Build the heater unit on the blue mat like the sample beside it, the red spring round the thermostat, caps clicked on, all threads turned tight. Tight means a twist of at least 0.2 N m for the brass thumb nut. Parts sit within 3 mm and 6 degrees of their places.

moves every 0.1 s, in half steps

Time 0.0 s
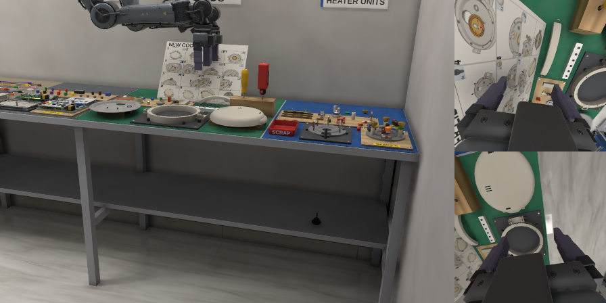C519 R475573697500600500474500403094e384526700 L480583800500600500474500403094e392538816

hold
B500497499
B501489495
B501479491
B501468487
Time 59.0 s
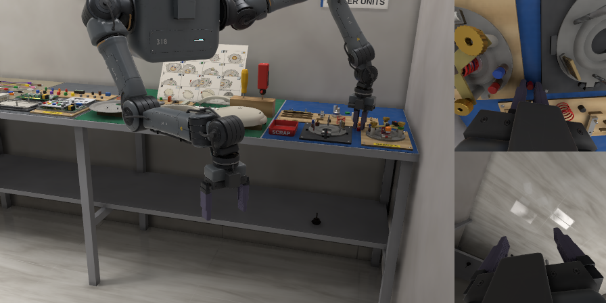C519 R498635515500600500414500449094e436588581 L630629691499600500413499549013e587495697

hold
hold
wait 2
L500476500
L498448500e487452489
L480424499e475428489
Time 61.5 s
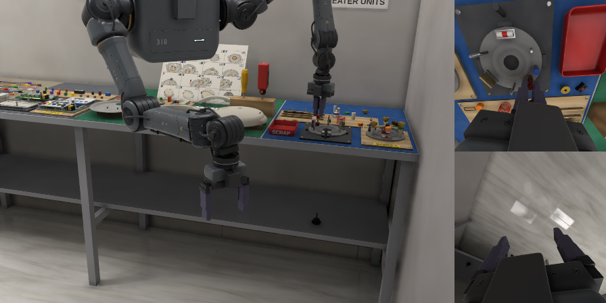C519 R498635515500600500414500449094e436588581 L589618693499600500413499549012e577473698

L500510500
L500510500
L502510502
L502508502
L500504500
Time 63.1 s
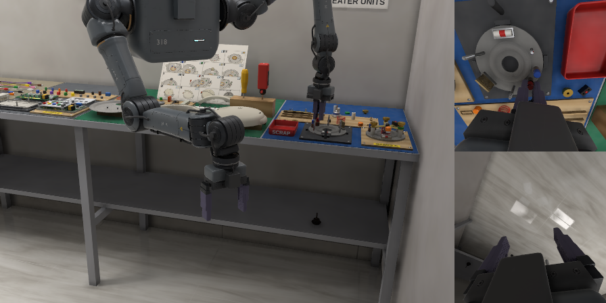C519 R498635515500600500414500449094e436588581 L589621693500600500413500550012e578476699

hold
hold
hold
hold
L500498500
L500492500
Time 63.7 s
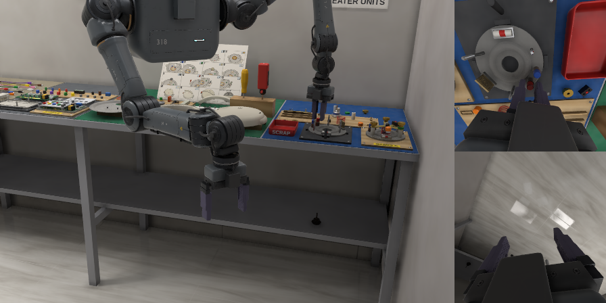C519 R498635515500600500414500449094e436588581 L589621693500600500413500549021e578477699

L500486500
L500486500
L500490500
L500494500
hold
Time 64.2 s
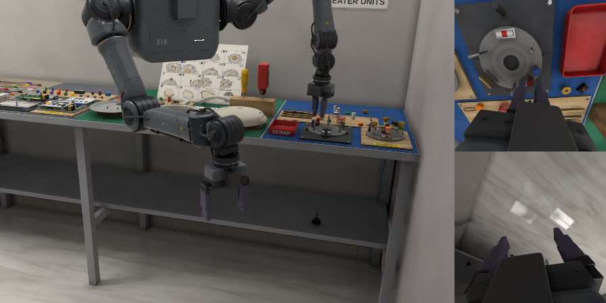C519 R498635515500600500414500449094e436588581 L589618693500600500413500549021e577474699

hold
L500500500498500500479
hold
hold
hold
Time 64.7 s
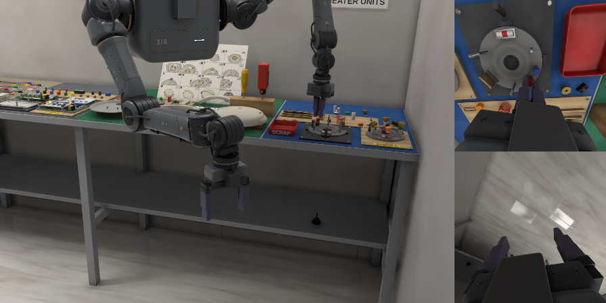C519 R498635515500600500414500449094e436588581 L589618693500600499413500549003e577474699

hold
hold
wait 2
L500508500
L500514500
L500516500e510514496
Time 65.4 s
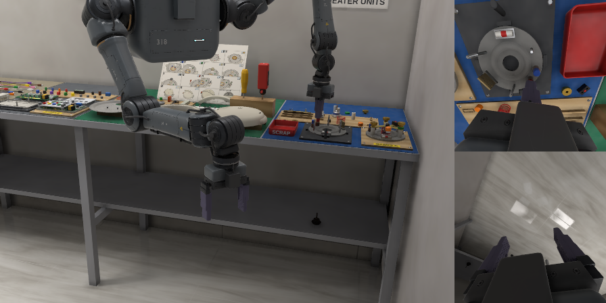C519 R498635515500600500414500449094e436588581 L589620693500600499413500549000e578475699

L500514500
L500518500
L500522500
hold
hold
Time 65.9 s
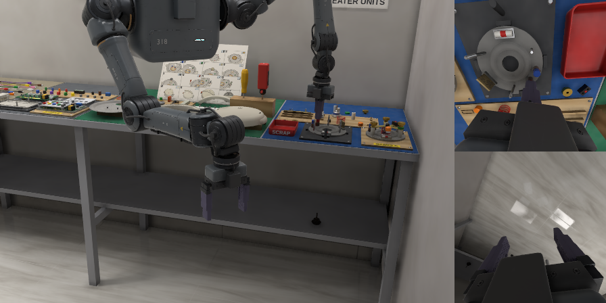C519 R498635515500600500414500449094e436588581 L589620693499600499413500550000e578476699

L500506500
L500488502500500500537
L506470508500498500500
L515458521
L535468554500492500500
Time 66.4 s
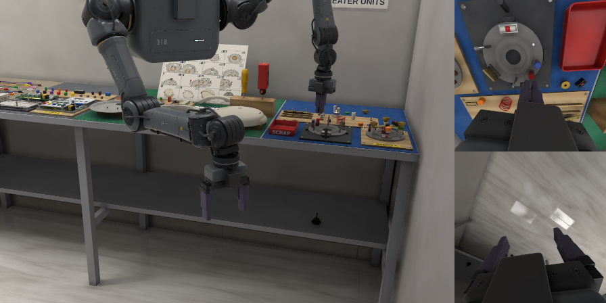C519 R498635515500600500414500449094e436588581 L592614696499600499412500548012e575471698

L554484585500486500500
L563490599500484500500e503512520
L565492603500482500500
L563492599500482500500
L558492593502484500500
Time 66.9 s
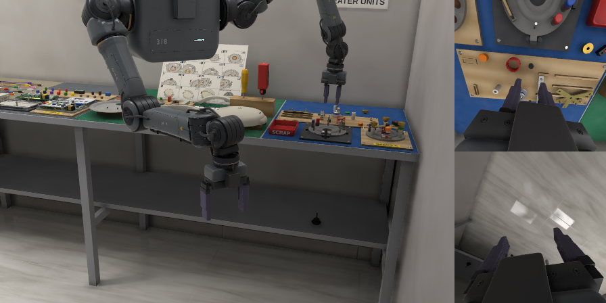C519 R498635515500600500414500449094e436588581 L609611724499600499406499533037e575474705

L550494581502488498500
L541494566500490498500
L530496548500492500500
L521498531500494500500
L511500515
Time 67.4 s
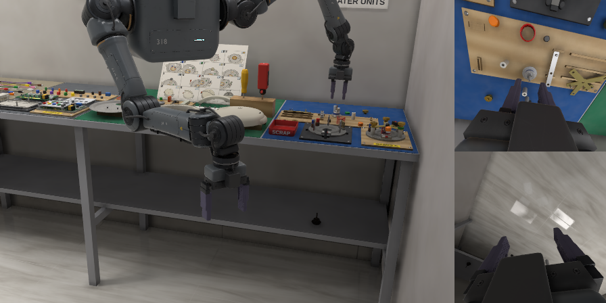C519 R498635515500600500414500449094e436588581 L618610737499600499403500526037e576479711

hold
hold
hold
L500516500
L502534500
L500548500
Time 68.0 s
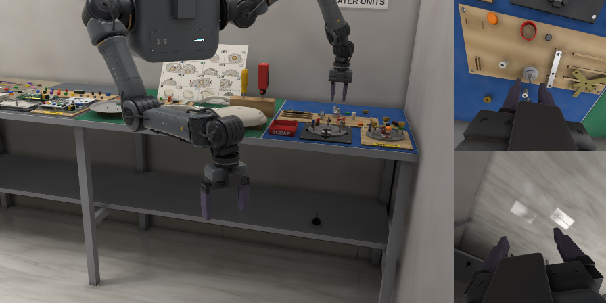C519 R498635515500600500414500449094e436588581 L618614738499600499403500526037e577482712

L500552500
L500552500
L500546500
L500532500
L500520500
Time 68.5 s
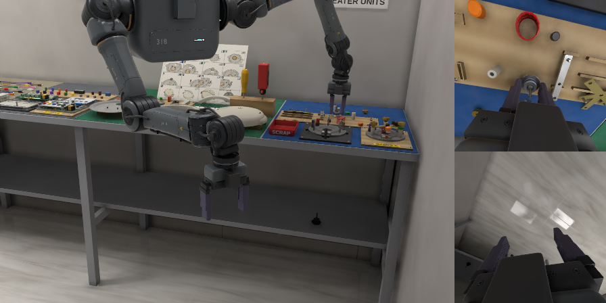C519 R498635515500600500414500449094e436588581 L618626738499600499403500526037e580492715

hold
L500502500
L500500500500500500481
hold
hold
hold
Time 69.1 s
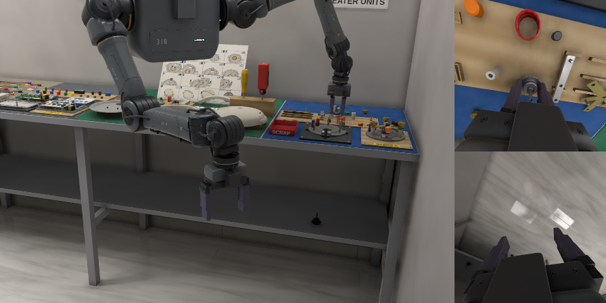C519 R498635515500600500414500449094e436588581 L618627738500600499403500526028e580493715

hold
hold
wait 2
L500476500e499480486
L498448496
L495424480
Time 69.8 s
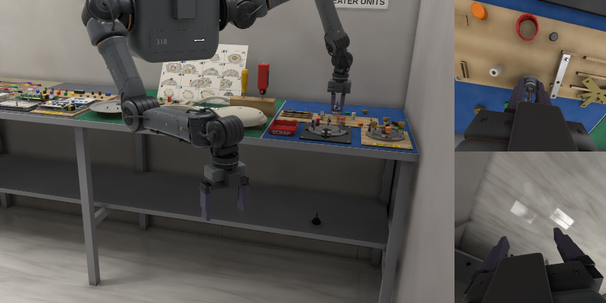C519 R498635515500600500414500449094e436588581 L618622738500600500403500526027e580489713

L486418457
L472446425
L461482398
L456500386
L458502386
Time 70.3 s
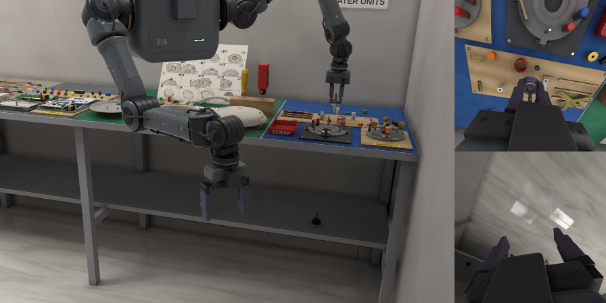C519 R498635515500600500414500449094e436588581 L610610715500600500403500526027e574473705

L459500388e498480468
L457500388
L457506390
L463514398
L475536431e527530485
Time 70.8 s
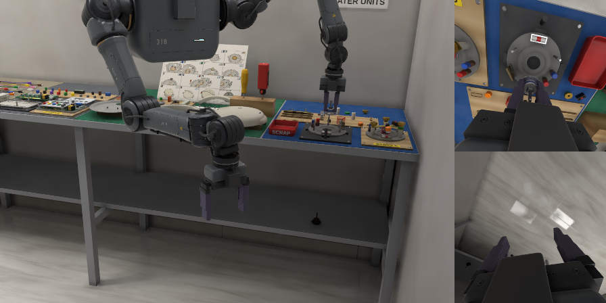C519 R498635515500600500414500449094e436588581 L598612685500600500403500526027e575470698

L488554465
L495550488
L500536498
L502518500
L502506500
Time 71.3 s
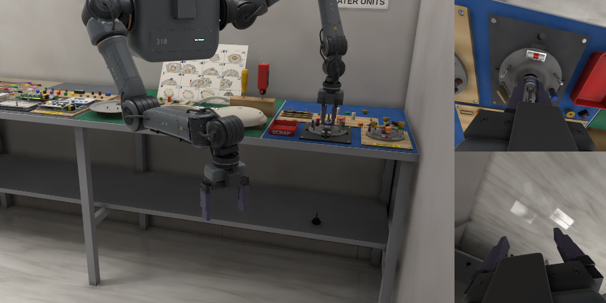C519 R498635515500600500414500449094e436588581 L597623680499600499403500526027e581481698

hold
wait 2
L498502500
L498506500
L500508500502500500500
L500508500
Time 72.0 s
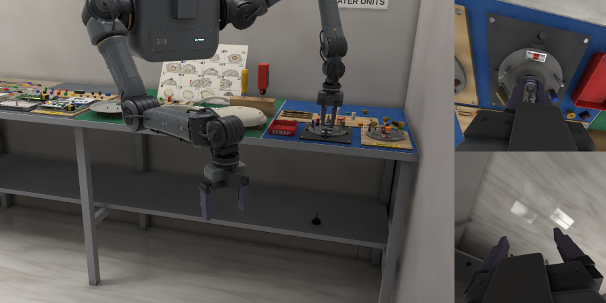C519 R498635515500600500414500449094e436588581 L596624680499600500403499526027e582482698

L500508498
L500508500
L500508502
L500508500
L500506500
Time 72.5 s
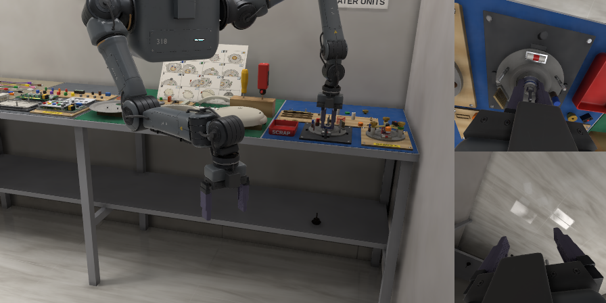C519 R498635515500600500414500449094e436588581 L596626680499600500403499526027e583484699

hold
hold
L500502500500500500510
L500502500500500500509
hold
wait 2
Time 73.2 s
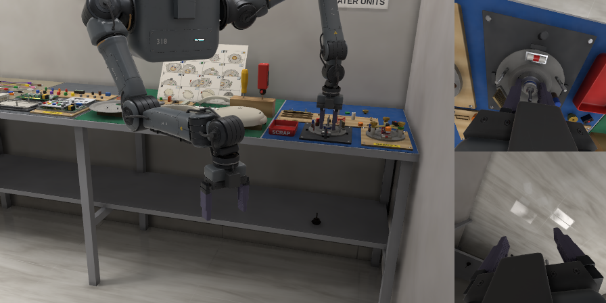C519 R498635515500600500414500449094e436588581 L596627680500600500403500526036e583485699

hold
L502496500
L502476500
L502456504500496500509e481456489
L515444525500482500500e470446495
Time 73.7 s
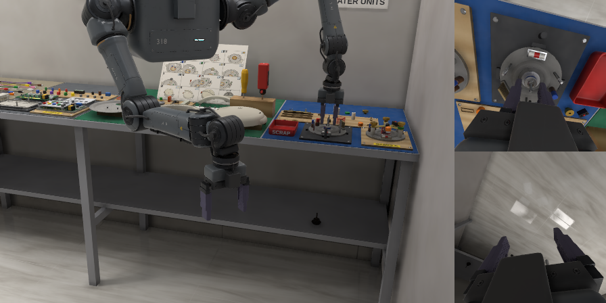C519 R498635515500600500414500449094e436588581 L597620681500600500403500523036e581480698

L532442548500468500500e465450510
L547462572500452500500e477474527
L556488589500440500500e490500536
L554502587500440500500e498516536
L550502577500448500500e500518532
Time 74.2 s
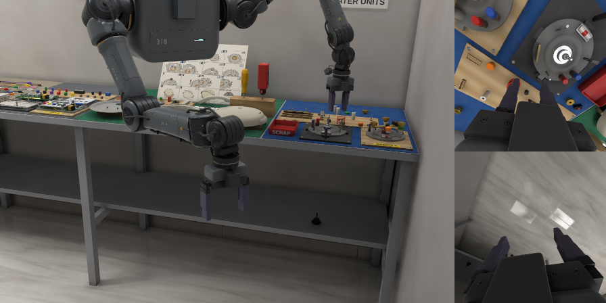C519 R498635515500600500414500449094e436588581 L610614702500600500403500474045e576475704

L541500564500458500500e501516526
L532500550500466500500e501516520
L521506531500474500500
L511510515500484498500
L504508506500492498500
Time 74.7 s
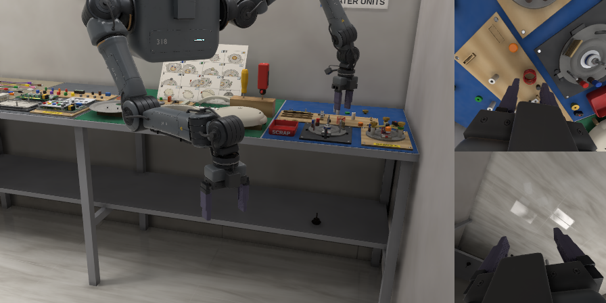C519 R498635515500600500414500449094e436588581 L617615712500600499413500450045e576479710

hold
hold
hold
L500518498
L500538500
L500548500
